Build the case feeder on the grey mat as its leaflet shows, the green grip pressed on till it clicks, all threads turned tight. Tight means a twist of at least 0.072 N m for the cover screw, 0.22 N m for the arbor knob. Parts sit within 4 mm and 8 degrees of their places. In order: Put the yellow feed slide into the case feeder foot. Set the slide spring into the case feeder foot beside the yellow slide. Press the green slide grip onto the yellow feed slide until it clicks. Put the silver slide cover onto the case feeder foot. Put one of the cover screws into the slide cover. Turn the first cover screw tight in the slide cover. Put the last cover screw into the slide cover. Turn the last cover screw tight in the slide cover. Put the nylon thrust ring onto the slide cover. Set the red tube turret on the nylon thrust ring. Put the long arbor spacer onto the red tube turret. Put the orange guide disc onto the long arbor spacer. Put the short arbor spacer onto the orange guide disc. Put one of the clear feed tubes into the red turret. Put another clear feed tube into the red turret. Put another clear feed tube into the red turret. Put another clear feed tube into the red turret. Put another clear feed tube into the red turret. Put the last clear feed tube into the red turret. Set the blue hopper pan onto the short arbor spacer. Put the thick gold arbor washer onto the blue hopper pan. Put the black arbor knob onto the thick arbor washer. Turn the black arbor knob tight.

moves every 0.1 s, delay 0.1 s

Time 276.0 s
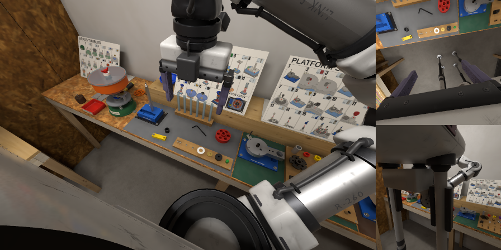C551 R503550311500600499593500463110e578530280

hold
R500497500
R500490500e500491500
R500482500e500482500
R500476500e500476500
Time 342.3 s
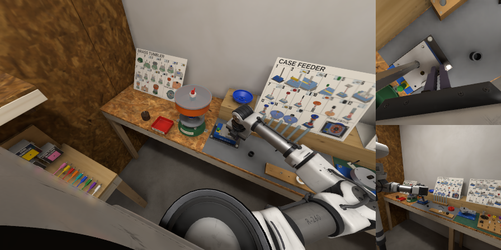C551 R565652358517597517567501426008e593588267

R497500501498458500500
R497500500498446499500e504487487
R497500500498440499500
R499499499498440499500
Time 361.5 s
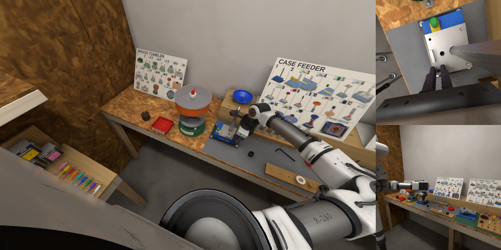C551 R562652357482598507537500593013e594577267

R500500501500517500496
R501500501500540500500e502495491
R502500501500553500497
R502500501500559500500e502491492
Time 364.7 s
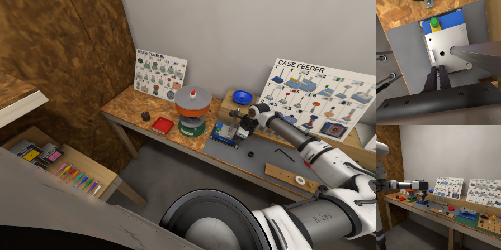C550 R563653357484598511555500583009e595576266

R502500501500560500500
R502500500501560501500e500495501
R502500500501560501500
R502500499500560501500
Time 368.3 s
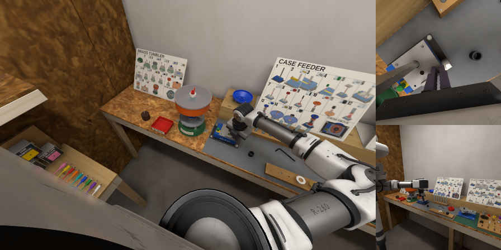C551 R565652357515598513568500426008e594574271

R498500501500474501500
R497500501499458500500e503496489
R497500500499447500500
R497500500499441500500e503496488
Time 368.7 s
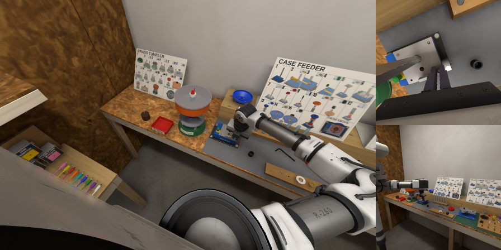C551 R564653358508598517592500461013e594573267

R499500500500440500500
R499500500500440500500
R498500500500440500500e500504501
R498500499500440500500
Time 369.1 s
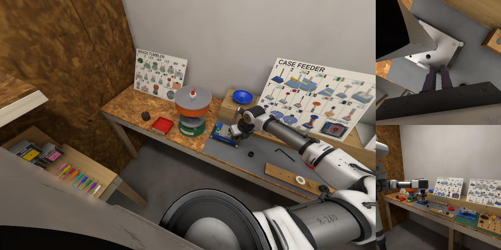C551 R563653358491598517590500544013e595575265

R498500498500441499500e498503510
R498500498500451500500
R499500499500466500496
R500501500500493500500
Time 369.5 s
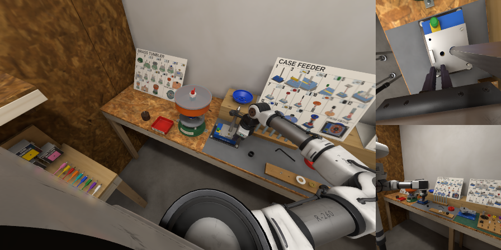C551 R562652357483598508541500591013e594575267

R501500501500518500496e501497496
R501500501500540500500
R501500501500552500500e502492491
R502500502501558500497
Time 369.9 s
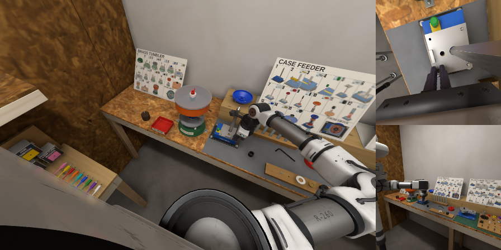C551 R563652357485598512563500577009e595574265

R502500501500560500500e501492496
R502500501500561500500
R502500500500560501500e499496506
R502500500501560501500
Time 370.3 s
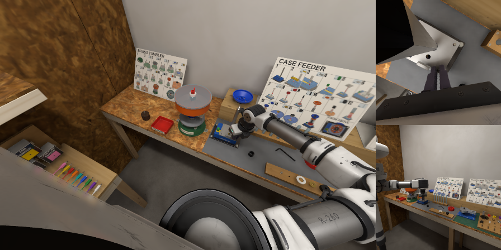C551 R564652358498598519599499514008e595572265

R502500499501558501500e497500513
R501500499501549501500
R500500499500534500505
R499500500500508500500
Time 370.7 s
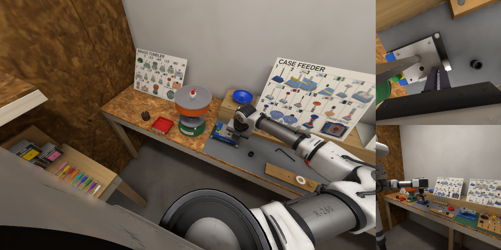C551 R565652357513598514576500434008e594573270

R499500500500482500500e501497495
R498500501500460501500
R498500501499447500500
R498500500499441500500
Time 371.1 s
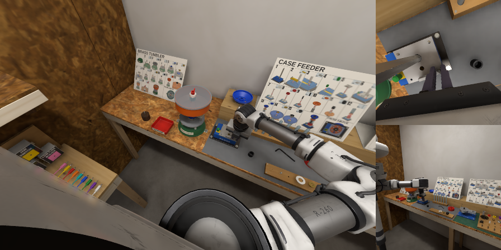C551 R564653358510598517588500452013e594572268

R498500500500440500500
R498500499500440500500e501501496
R498500500500440500500
R498500499500440500500e499503506
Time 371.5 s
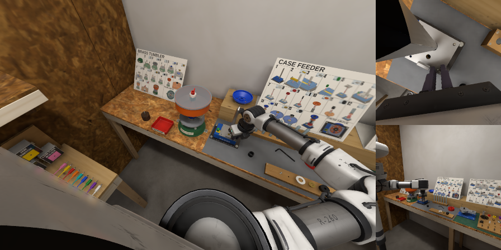C551 R563653357492598517590500544013e595574265

R498500498500442500500
R499500498500451499500
R499500499500466500496e498503509
R500500500500492500500
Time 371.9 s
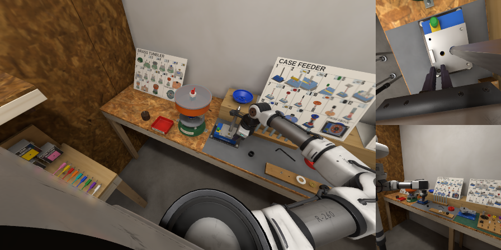C551 R563652357482598507536500593013e594575268

R500500501500518500496
R501501501500540500500e502493492
R501500502500553500497
R502500501500558500500
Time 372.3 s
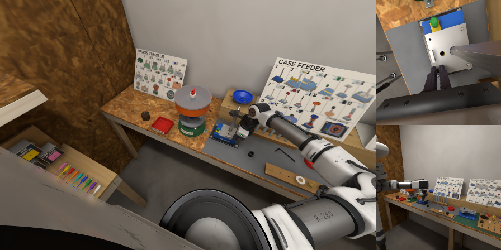C550 R563652357484598511556500583009e595574266

R502500501500560500500e501493496
R502500500500560501500
R502500500500560501500e499493506
R502500499500560501500
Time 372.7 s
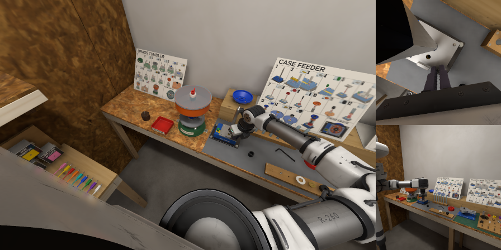C551 R564653358500598519600500503008e595571266

R502500499500558500500
R501500499500548500500e497503513
R500500499500536500500
R500500499500520501500
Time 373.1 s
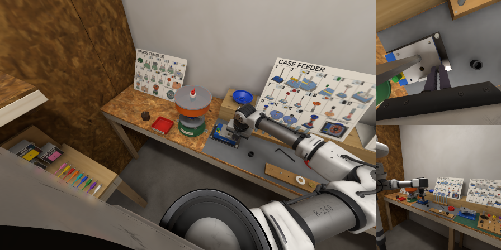C551 R565652357512598515580499440008e594571270

hold
hold
R499500500500488500505
R498500501500474500500e502496492
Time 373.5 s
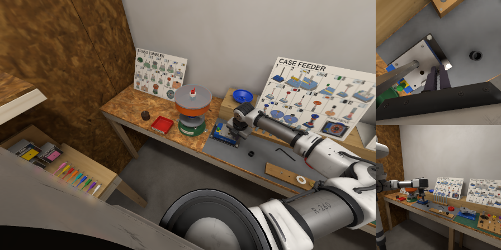C551 R565652357514598513569500427008e594571271

R497500501500458500500
R497500500500447500500
R499500500500442500500e502497489
R499500500500440499500
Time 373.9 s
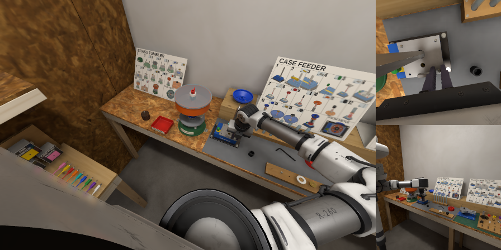C551 R564651357505598518596500471013e595571267

R498500500500440499500
R497501499499440500500
R498500499499440500500e500506505
R498500499500442500500
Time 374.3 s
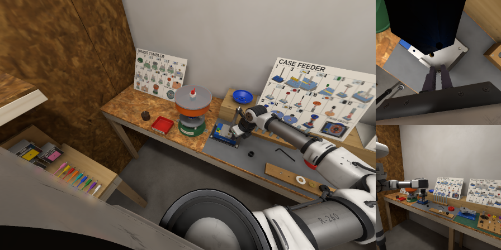C551 R563652357488598515579500562013e595573266

R499500499500451500500
R500500498500466500496e498503509
R500500499500492499500
R500500501500518499496
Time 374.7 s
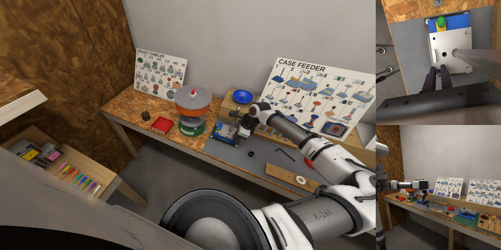C551 R562652357481598506532500595013e594575268

R501500501500540500500e502495492
R502500502501553500500
R502500501501558500497e501490494
R502500501500560501500
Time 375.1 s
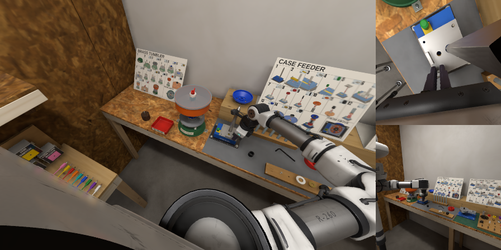C551 R563652358489598515578499562009e595572265

R502500500500560501500e499491503
R502500500500560501500
R502500499500560501500
R502500499500558501500e497500514
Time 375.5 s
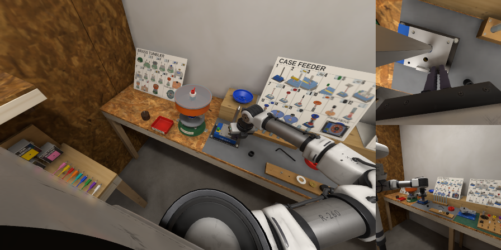C551 R564651358504598519598500482008e594569267

R501500499500548500500
R500500499500536500500
R499500499501520500500
hold
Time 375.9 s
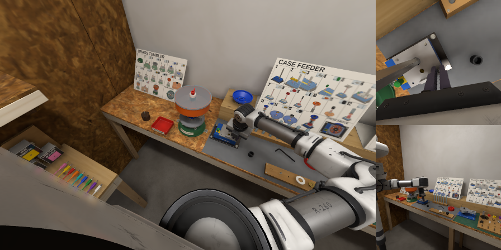C551 R565653357514598513569499428008e593571271

R499500500500501501500
hold
hold
R499500500500499500505
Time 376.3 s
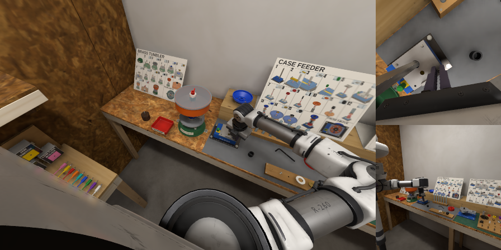C551 R565653357514598513567500426008e593571271

hold
hold
hold
R500500500500498500500
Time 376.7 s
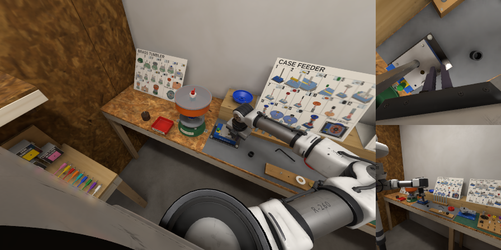C551 R565653357514598513568500426013e593571271

R500500500500488500500
R499500500499474500500e502495492
R498500501499458500500
R498500501499447500500e503496487
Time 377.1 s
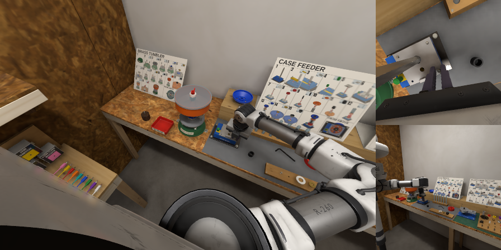C551 R564652358509598516589499454013e594569269

R499500500500452500500
R499500500500464500496
R499500500500480500500
R499500501500492500496
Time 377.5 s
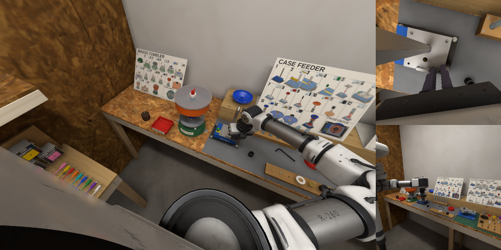C551 R564652358499598519600500505010e595570266

R500500500500499500497
R500500500500500500497
hold
R500500500500502500500
R500500500500513500500e499496504
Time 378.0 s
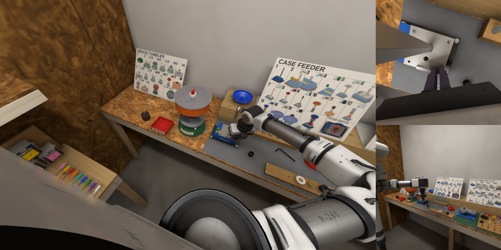C551 R564652358499598519600500506008e595570265

R500500500500526500500
R501500500500542500500
R501500500501552501500e497501512
R501500499501548500500
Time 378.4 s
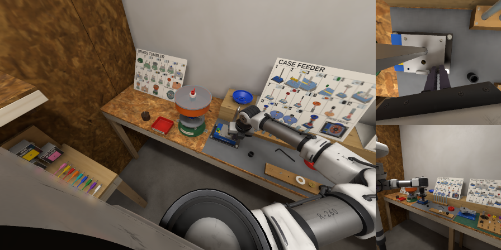C551 R564653357507598517593499463008e594570269

R501500499501537500500
R500500500500521500500
hold
hold
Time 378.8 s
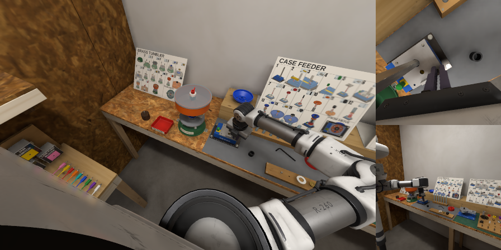C551 R565652357515598513568499426008e593570272

hold
R499500500500500501505
hold
hold
R500500500
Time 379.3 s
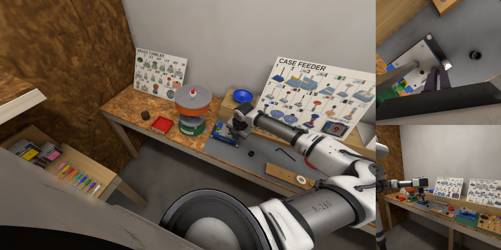C551 R564652357514598512567500426013e593570272

R500500500500493500500
R500500501500481500500e502496493
R499500501500466500500
R499500501500451500500e503495487
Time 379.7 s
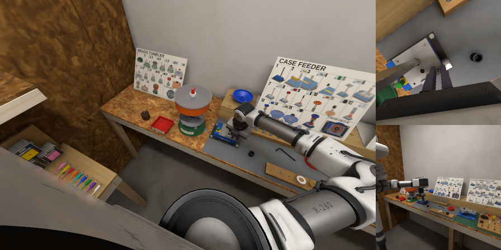C551 R564652357511598515579500439013e594569270

R498500500500448500500
R499500500500457499500
R498500500500472500496
R499500501500487500500
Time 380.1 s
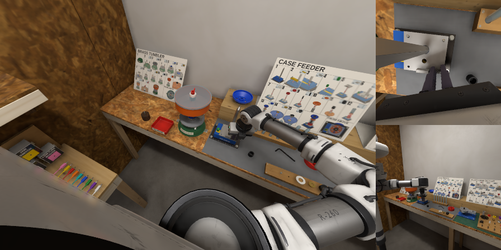C551 R564653358501598519600500500013e595570266

R500500500500496500496
R500500500
R500500500500500500497
R500500500500501500497
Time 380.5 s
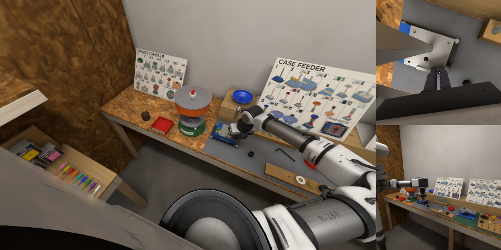C551 R564652358499598519600500507009e595570266

hold
R500500500500500500500
R500500500500506500500e500495500
R500500500500518500500
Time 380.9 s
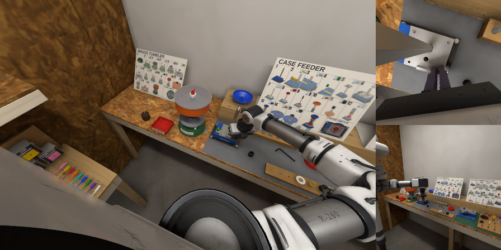C551 R564652358499598519600500506007e595570266

R501500500500534500500
R501500499500550500500e498499510
R501500499501553500500
R501500499501544500500
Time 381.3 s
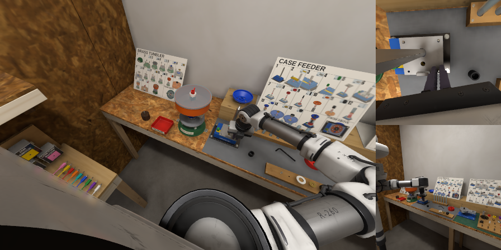C550 R564652357509598517589499454008e594568270

R500500500500528501500e498501509
R500500500500513501500
hold
hold
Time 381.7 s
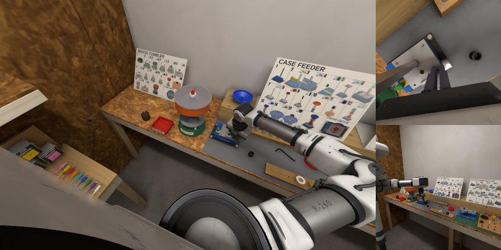C551 R565653357514598513568500427008e593570272

hold
hold
R500500501500500500505
hold
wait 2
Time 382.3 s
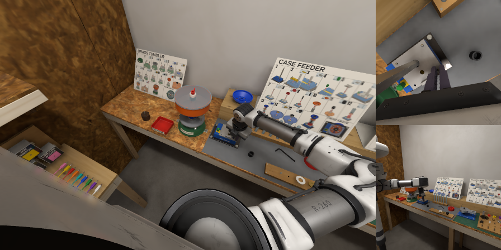C550 R565653357514598513568500427012e593570272

R500500500500494500500
R499500500500482500500
R499500500500466500500
R498500500500451500500e503497486
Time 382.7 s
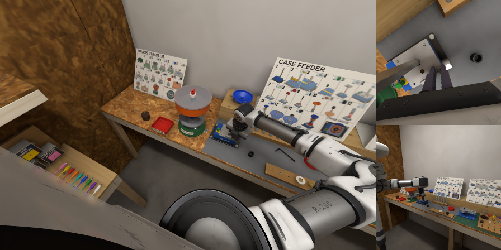C551 R564653357512598515579500439013e594570270

R498500501500448500500
R499500501500457500500
R499500500500472500496
R500500500500487500500
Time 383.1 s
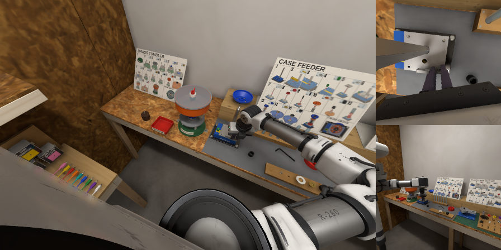C551 R564652358500598519600500500013e595570266

R500500500500496500496
hold
hold
R500500500500500500497
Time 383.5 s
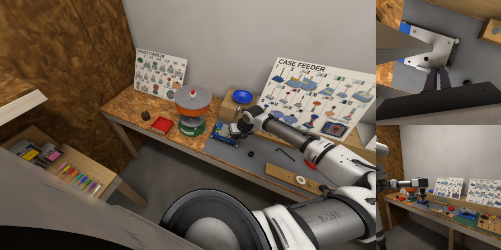C551 R564652358499598519600500507008e595570265

hold
hold
R500500500500507500500e499495503
R500500500500519500500
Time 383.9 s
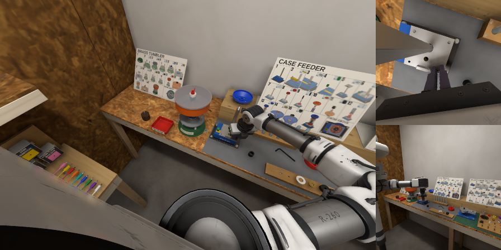C551 R564652358499598519600500506007e595569266

R501500500500534500500
R501500499500549500500e498500511
R501500499500552500500
R501500500501544500500e497500513
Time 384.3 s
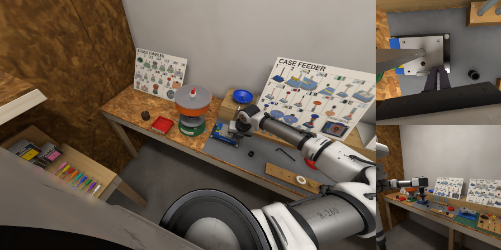C551 R564653357509598517589499454008e594570270

R500500500501529501500
R500500500500513501500
hold
hold
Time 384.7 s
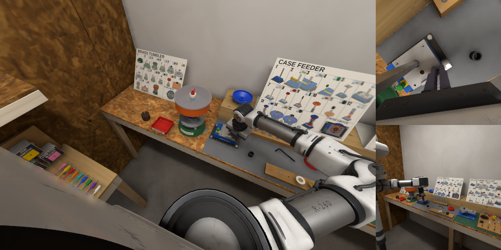C551 R565653357514598513568499427008e593570272

R499500500500500500505
hold
hold
hold
